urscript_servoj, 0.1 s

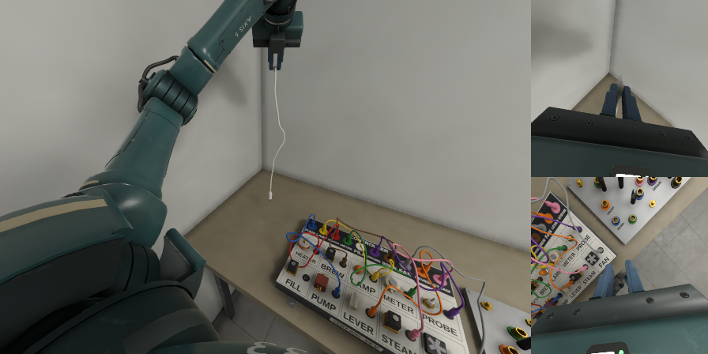R joints 115 61 -112 139 -97 83 -79, 350 -229 187, 24 -10 -97, -40 -92 -1, 22. L joints 114 45 -68 74 -128 109 50, 566 417 521, 55 45 -71, 63 -77 0, 11. Torso joints 444. Base. Head 40 34. Camera 97 57 540, 63 53 -56, 64 -76 0
servoj([2.0011, 1.0585, -1.9564, 2.4261, -1.7001, 1.4534, -1.3775]) # right
rq_move(205) # right
servoj([1.9819, 0.7930, -1.1879, 1.2992, -2.2357, 1.9044, 0.8735]) # left
rq_move(230) # left
set_torso([0.444])
set_base([0.000, 0.000, 0.0000])
set_head([0.7004, 0.5996])

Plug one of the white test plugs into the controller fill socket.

rq_move(254) # left
